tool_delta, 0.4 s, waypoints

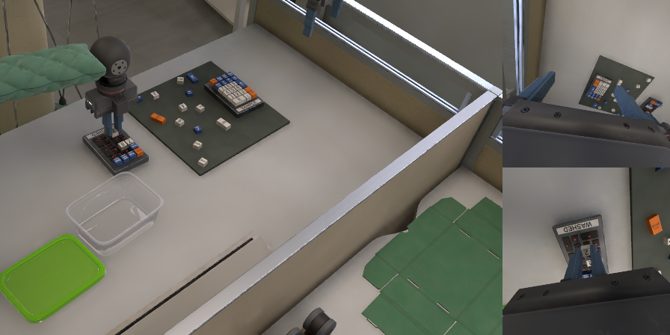R -192 1030 1082, 0 100 0, 75 0 66, 15. L 279 803 1284, 0 100 0, -61 0 -79, 110. Camera 1088, 10 72 69, 99 -13 0

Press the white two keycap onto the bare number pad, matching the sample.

R500502504500500500495 L500500500500500500500
